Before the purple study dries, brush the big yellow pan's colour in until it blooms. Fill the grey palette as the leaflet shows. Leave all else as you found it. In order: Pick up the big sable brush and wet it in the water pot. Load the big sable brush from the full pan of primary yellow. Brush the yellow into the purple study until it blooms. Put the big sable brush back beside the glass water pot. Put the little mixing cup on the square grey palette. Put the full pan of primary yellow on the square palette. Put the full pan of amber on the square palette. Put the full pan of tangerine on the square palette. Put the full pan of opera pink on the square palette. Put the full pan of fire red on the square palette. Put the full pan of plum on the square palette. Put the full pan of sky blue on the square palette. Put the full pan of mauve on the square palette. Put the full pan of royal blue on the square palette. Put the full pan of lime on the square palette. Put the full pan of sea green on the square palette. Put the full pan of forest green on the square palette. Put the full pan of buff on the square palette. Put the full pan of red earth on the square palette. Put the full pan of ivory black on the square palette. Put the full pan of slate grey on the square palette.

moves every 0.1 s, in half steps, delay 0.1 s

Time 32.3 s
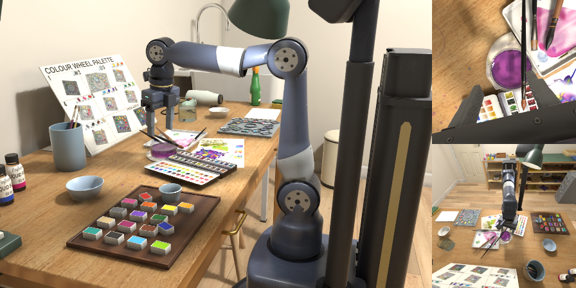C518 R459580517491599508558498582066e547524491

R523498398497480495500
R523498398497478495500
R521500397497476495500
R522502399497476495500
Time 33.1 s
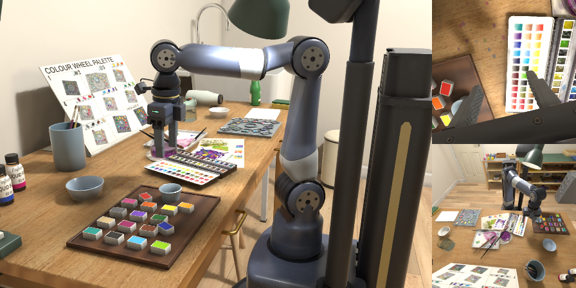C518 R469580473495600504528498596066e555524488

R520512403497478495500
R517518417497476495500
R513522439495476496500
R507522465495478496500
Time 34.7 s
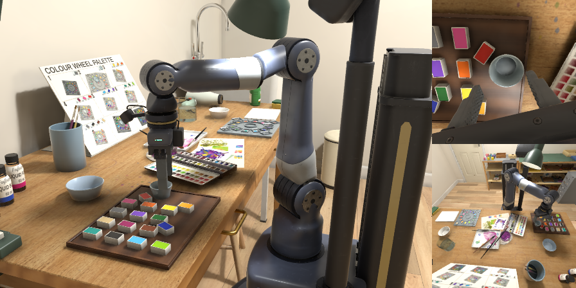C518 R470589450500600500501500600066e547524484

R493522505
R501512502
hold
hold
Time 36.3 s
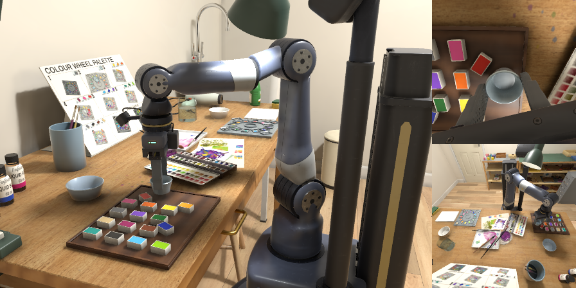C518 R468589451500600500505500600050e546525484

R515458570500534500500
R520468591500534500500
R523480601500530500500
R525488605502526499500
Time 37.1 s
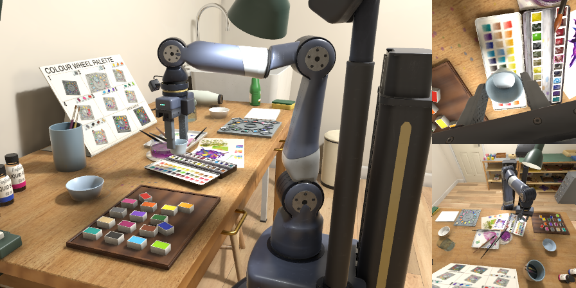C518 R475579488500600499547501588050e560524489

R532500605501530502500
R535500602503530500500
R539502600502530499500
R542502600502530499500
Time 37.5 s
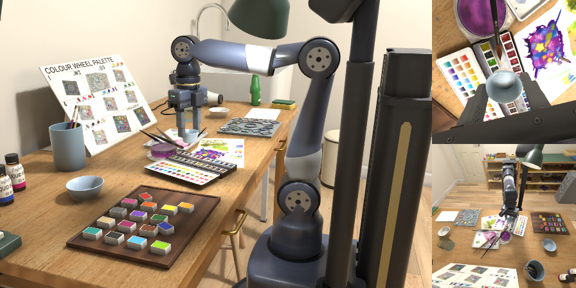C518 R482579510499600499566501575050e563524487

R543500599502532499500
R546500597502530499500
R550502595502528499500
R554502597502528499500
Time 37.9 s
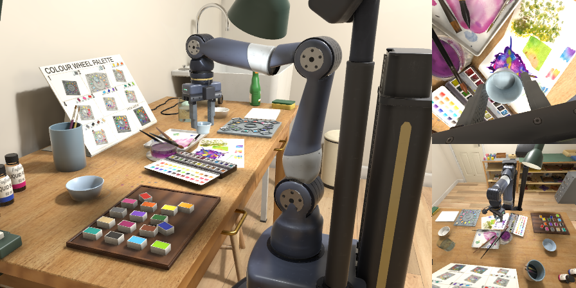C518 R491579531499600499581501558050e562524486

R554500594502528499500
R556500593502528499500
R557500592502528499500
R559500591502528499500
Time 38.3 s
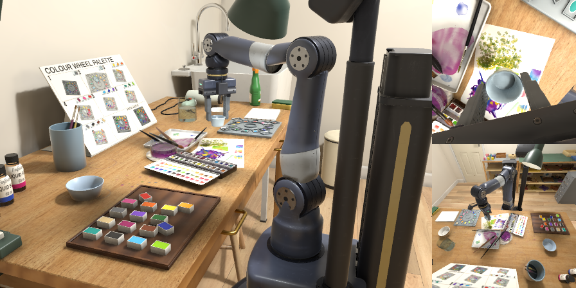C518 R503579552499600499592501539050e558524488

R561502589502528499500
R561502589502526499500
R561504589502524499500
R558508589502522499500
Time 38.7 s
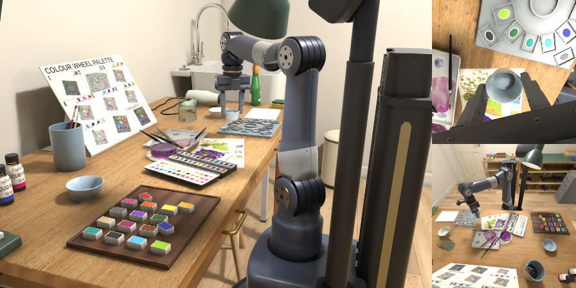C518 R516579571499600500598501519050e554524496

R558514589502526499500
R556520583500530497500
R545526564500530497500
R528530544500528500500
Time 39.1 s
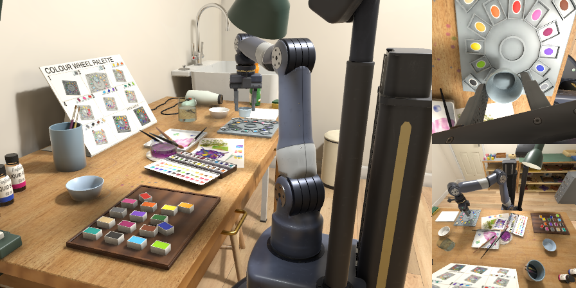C518 R528581590500600500600500499050e551526509

R513524522501522502500
R506518508502514499500
R501510502502506499500
hold
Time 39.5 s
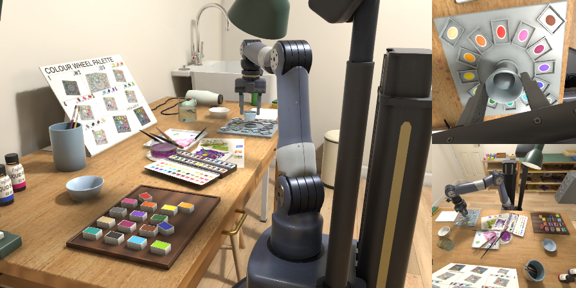C518 R532587596500600500599500483050e551527514

hold
hold
R504510499
R506520498
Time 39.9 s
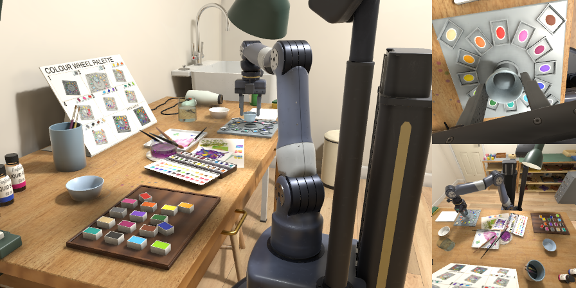C518 R532587596500600500598500482050e551527514

R504520499
R503514500
R502514499
R502512499
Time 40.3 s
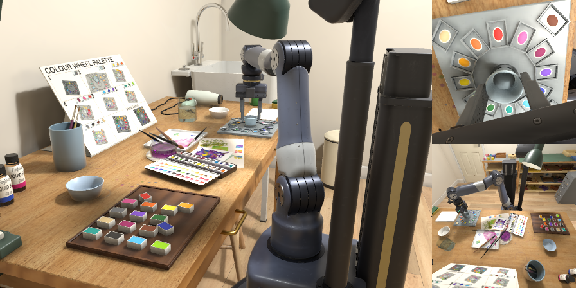C518 R533591596500600500598500482050e551527514

R500506500
hold
hold
R500500500
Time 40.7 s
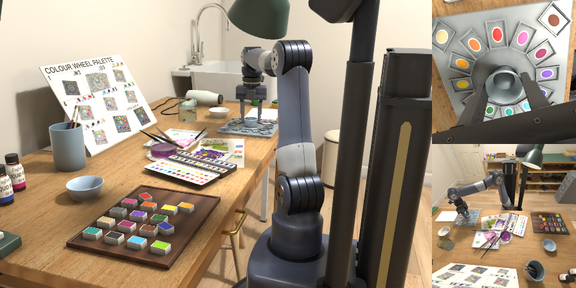C518 R533593596500600500598500482050e551527514

hold
hold
hold
hold
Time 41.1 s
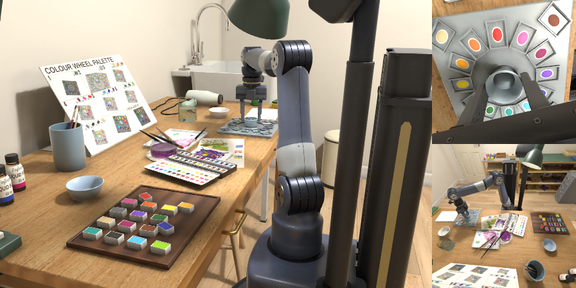C518 R533593596500600500598500482050e551527514

hold
hold
hold
R500500500500500500510
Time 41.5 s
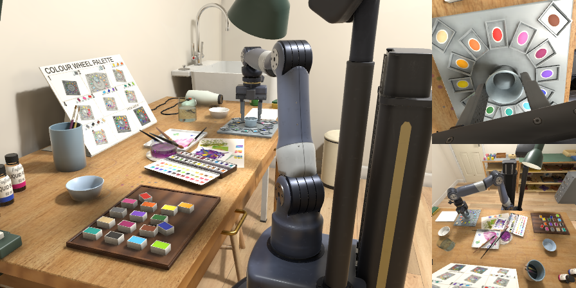C518 R533593596500600500598500482050e551527514

R500500500500500500505
hold
hold
R499494498
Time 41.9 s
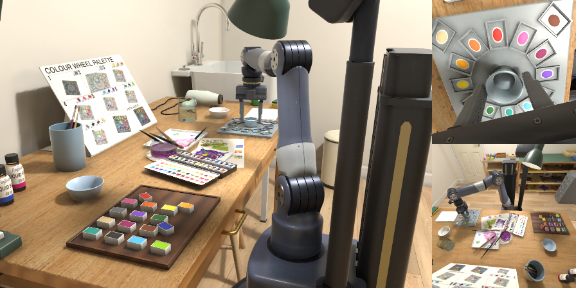C518 R533593596500600500598500482055e551527514

R498478497500494500500
R491462487500486500500
R470460458500478500500
R450466430500474500500
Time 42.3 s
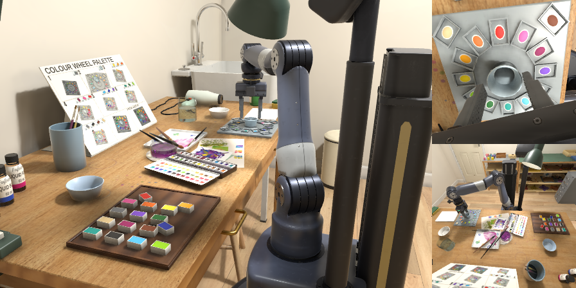C518 R532588595500600500599500487055e551527513

R442478414500474500500
R438486409500478500500
R435494408500482500500
R435498408498482501500
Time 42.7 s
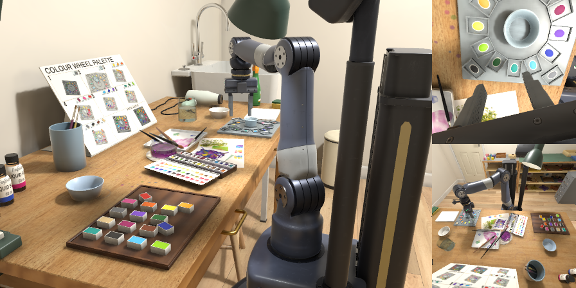C518 R520583577500600501600500506055e553524499

R435498408498480501500
R437498410498478501500
R435500408498478501500
R437500407498478501500
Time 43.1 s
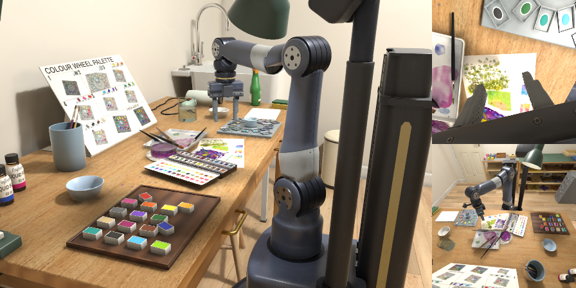C518 R507583557500600501598500521055e557524489

R440500405498476501500
R443500406498476501500
R446500403498476501500
R451500400498476501500
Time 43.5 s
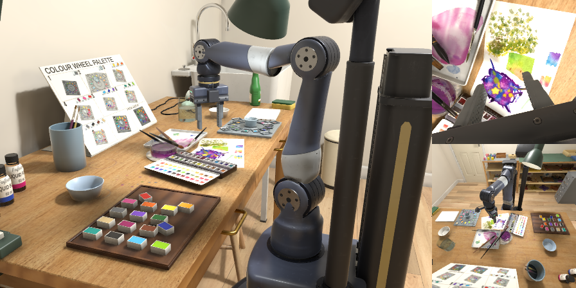C518 R493583537500600501593500538055e561524486

R455500397498476501500
R458500395497476500500
R465500395497476500500
R468500393498476501500
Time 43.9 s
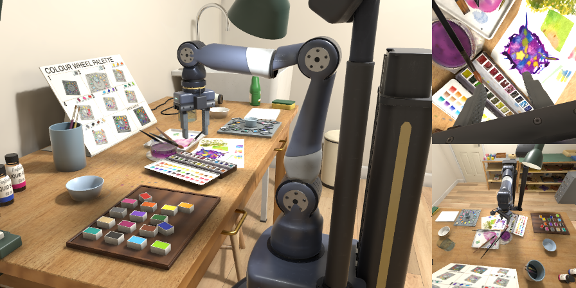C518 R484583514500600500584500554055e563524486

R473500392498476501500
R476500390498476501500
R480500389500476500500
R486500390500478500500
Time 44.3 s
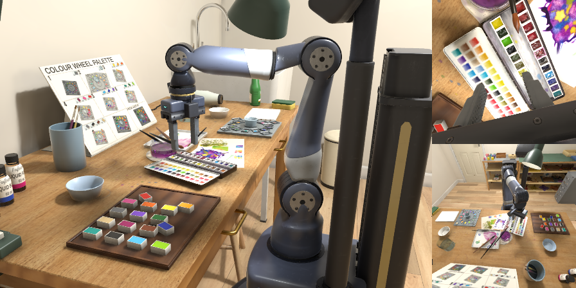C518 R478583491500600501573500568055e563524488

R490500389497478500500
R492500388497478500500
R494500387498480501500
R492504388498482501500
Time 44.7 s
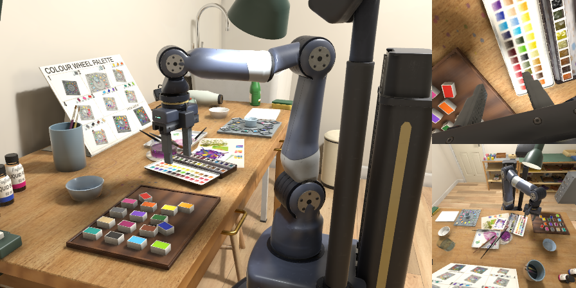C518 R476583466500600501560499580055e557524489

R492508388497480500500
R494514391497478500500
R495524406497476500500
R496530425498476501500
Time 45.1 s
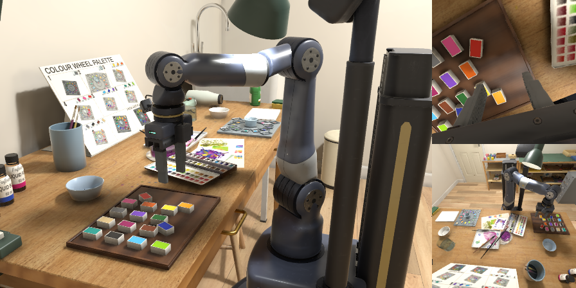C518 R475584442500600501547499588055e549524484

R495530452498480501500
R498524480497486500500
R499514496499492498500
hold
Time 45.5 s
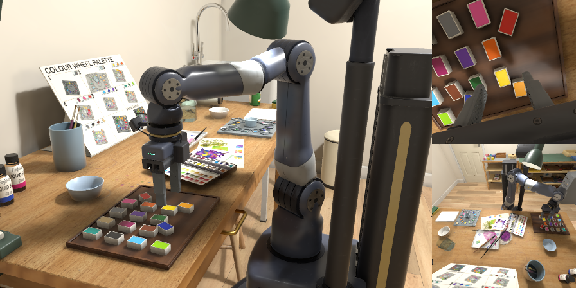C518 R475591431500600500534500594055e544525479

hold
R500500500498500501471
R500506500
R500512500
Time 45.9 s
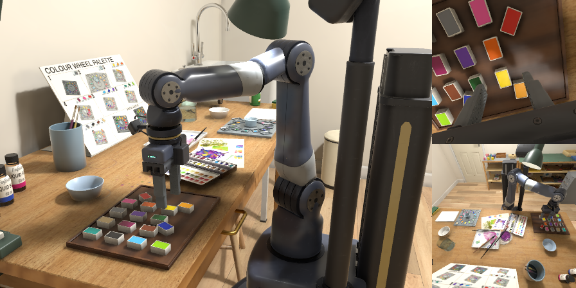C518 R475591431500600500533500595054e544525479

R498514501
R501514502
R501518502
R501520502
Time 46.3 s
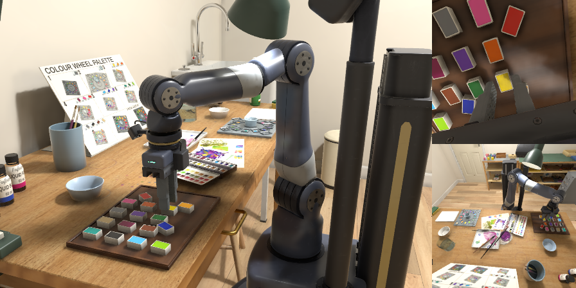C518 R475594431500600500533500595026e543525479

R501514502
hold
hold
hold
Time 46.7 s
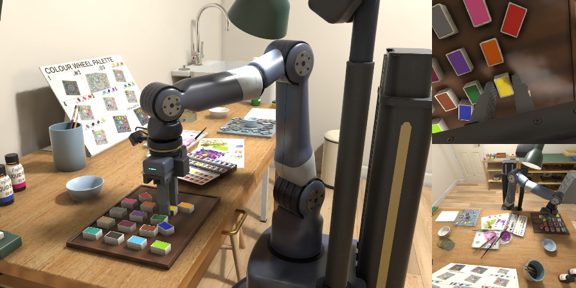C518 R475597431500600500533500595026e543525478

R500498500500502500484
hold
R501500502500500500500
hold
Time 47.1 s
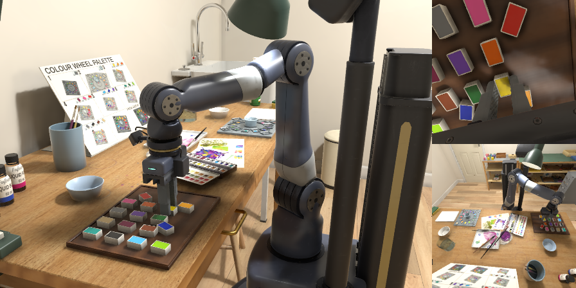C518 R474597430500600500533500594020e543525478

R501484504
R501460509
R502444530503500500500
R503444564
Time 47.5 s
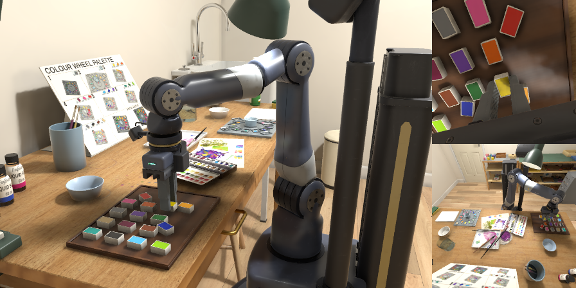C518 R475593431500600500533500594019e544525479

R504454593503500500500
R506472606503500500500
R506484609
R508492612503500500500
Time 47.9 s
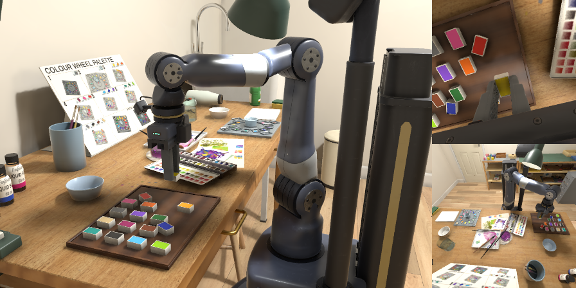C518 R475584449500600502533499594019e551524485

R508498612506500501500
R508500612
R508500612
R511500612504500499500
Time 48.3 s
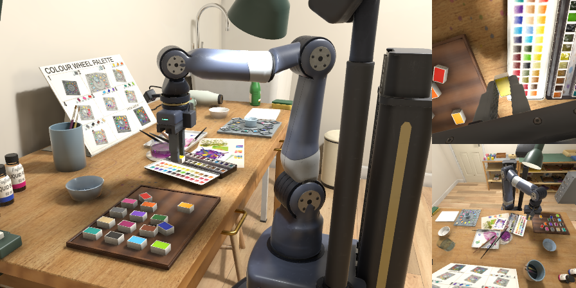C518 R476583473499600504533497594019e559524489

R514500610
R517500608
R521500610504500502500
R523500609506500501500
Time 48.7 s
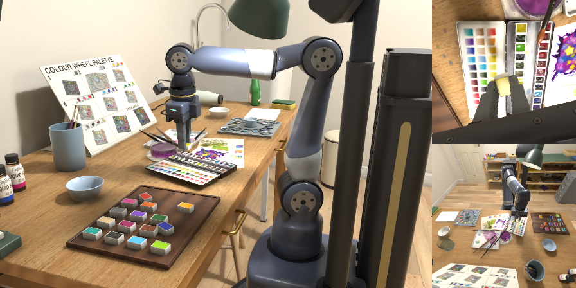C518 R479583496499600505533496594019e564524488

R526500609
R527500608504500499500
R531500606
R535502605504500502500
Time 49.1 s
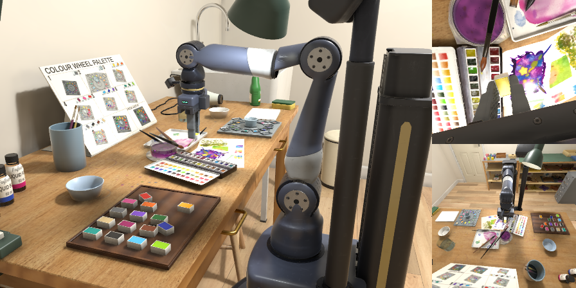C518 R484583520499600507533494594019e564524486

R538502606
R538500606504500499500
R539500604
R544502604504500499500
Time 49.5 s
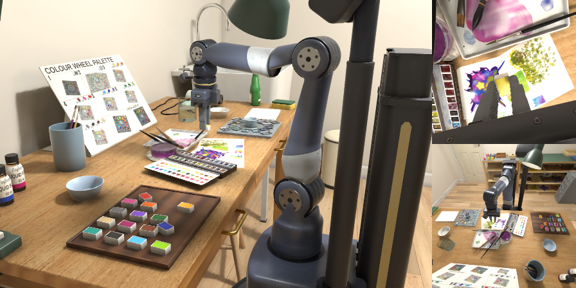C518 R492583542498600509533492594019e560524486

R544502604
R543500602506500501500
R542500605
R544502604
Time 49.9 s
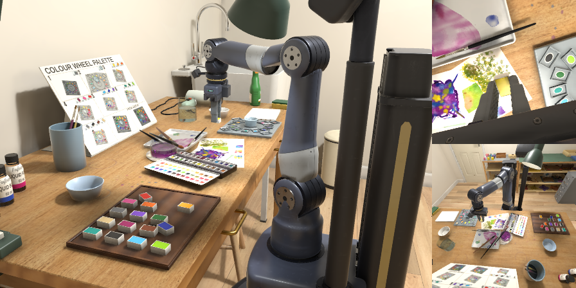C518 R501583565497599511533490594019e555524492

R544506604503502500500
R544510604
R539520597504500499500
R536530585
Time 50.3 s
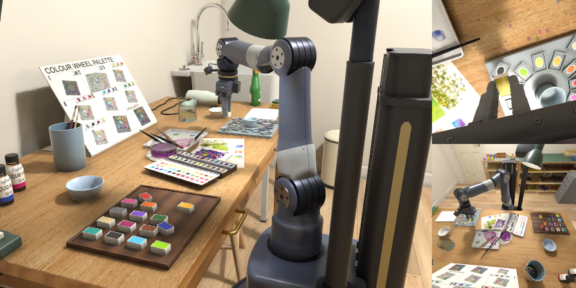C518 R511584587497599512534489593019e550525504

R526534565504500499500
R515534538506500501500
R507528517
hold
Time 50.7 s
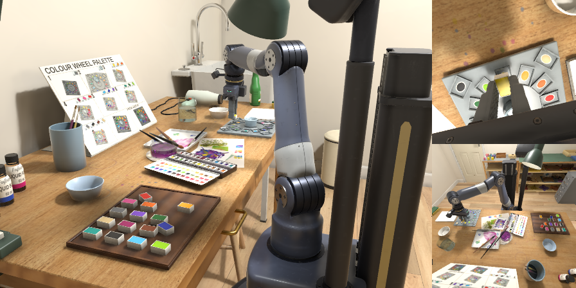C518 R516591601497599515534487593019e548528513

R500502500
hold
hold
R500506500
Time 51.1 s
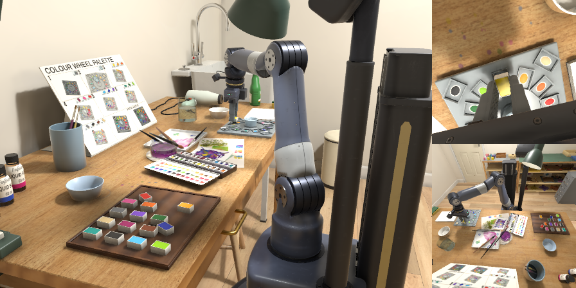C518 R517592601497599516534486593019e548528513

R500512500501500502500
R500512500
R502508499
R502506496
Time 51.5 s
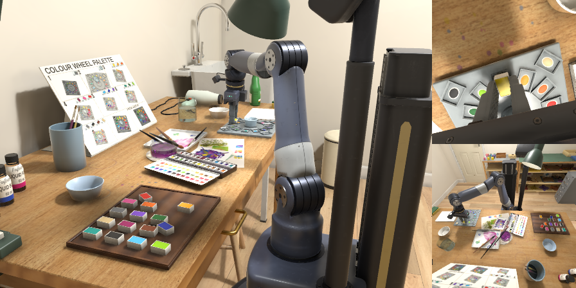C518 R517594602496599516534486593019e548528513

R503502493497500500500
R502502496489500498500
R500504500480500497500
R501506502479500495500
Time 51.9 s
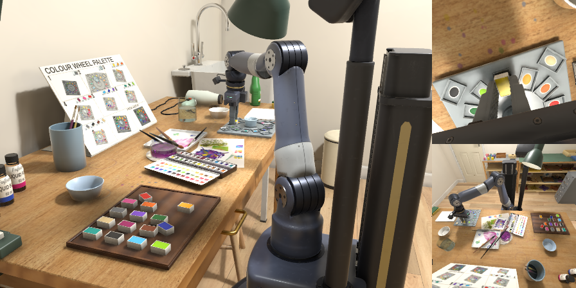C518 R517595601497599513534489594019e548528514

R501508502485500496500
hold
R500502500497500500500
hold
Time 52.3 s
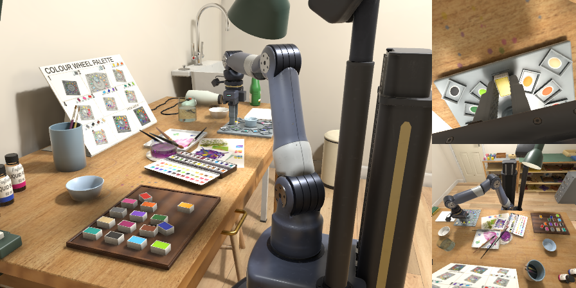C518 R517596601500600502533499594019e545530521

hold
R500500500500500500518
hold
hold
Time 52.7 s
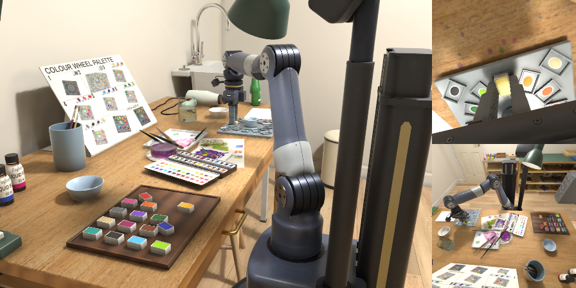C518 R517596601500600501533499594020e545531521

hold
R500496500501498502500
R499476496500494500500
R496456488500488500500
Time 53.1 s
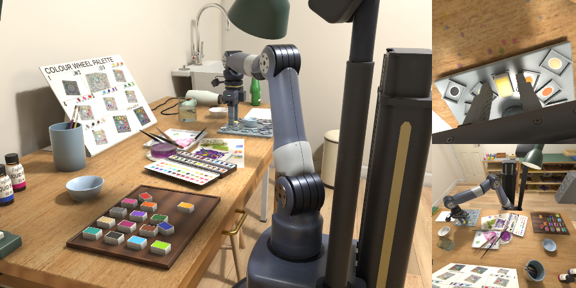C518 R517596601500600501533499594037e545531521

R483448463500478500500
R471450435500470500500
R462464414500472500500
R458478402500476500500
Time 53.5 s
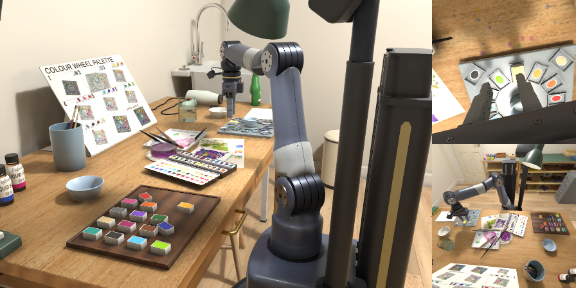C518 R514586593500600501518499598037e546528515

R457488398500478500500
R456494396500480500500
R456498399497480500500
R456498399497478500500
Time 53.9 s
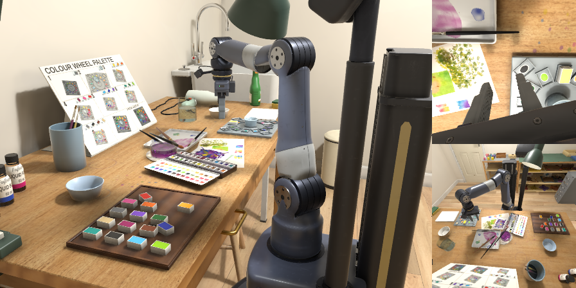C518 R504583572500600502501498600037e550525500

R457500401498476501500
R457500401498476501500
R457500401500476500500
R457500398500476500500
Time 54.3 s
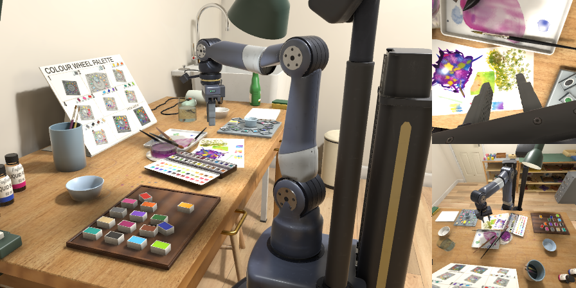C518 R495583550500600501484499599037e556524490

R459500397498478501500
R462500397497478500500
R466498397497476500500
R471500396498476501500
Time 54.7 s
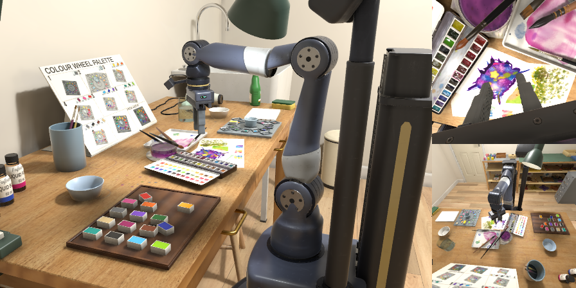C518 R486583527500600502467498594037e561524487

R473500392498476501500
R477500391497476500500
R482500391497474500500
R485500393498474501500
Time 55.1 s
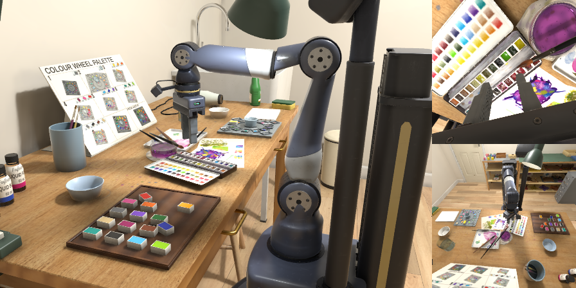C518 R481583504500600501450499587037e564524487

R492500391498476501500
R497500392497476500500
R502500391499474498500
R503500390499474498500
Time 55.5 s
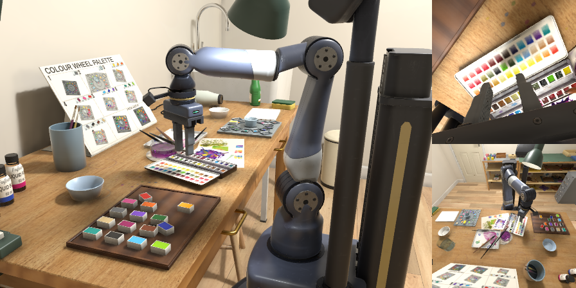C518 R479583480499600501434499575037e563524489

R506500391497478500500
R509502391497482500500
R509508391498482501500
R508514394498478501500
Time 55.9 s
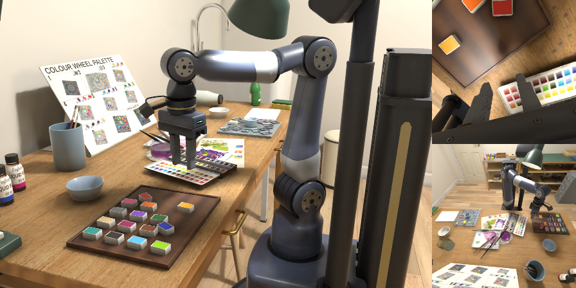C518 R481583456500600501422499563037e558524489

R507524407497474500500
R504530426497474500500
R502528454497478500500
R501522480497486500500
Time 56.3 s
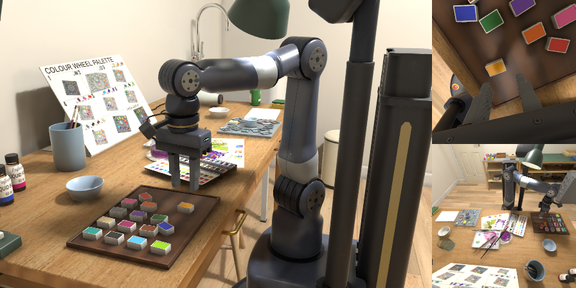C518 R483588436500600501412499548037e552524485

R499514496499492498500
R500504500
hold
hold
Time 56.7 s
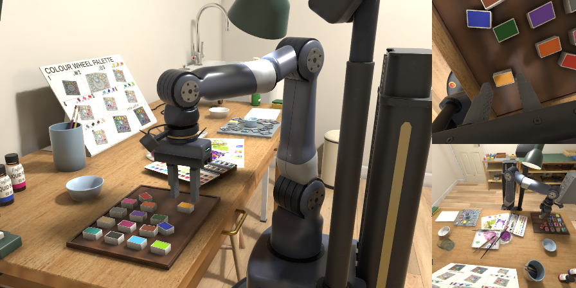C518 R483591433500600500409500541037e550524483

R501512502
R501526502
R501528502500502500500
R500522500
